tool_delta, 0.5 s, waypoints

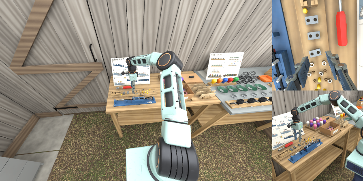R -33 633 647, 0 100 1, -24 -1 97, 43. Base. Camera 725, 0 73 69, 100 0 0

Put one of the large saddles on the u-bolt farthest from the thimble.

R496491559500501499499
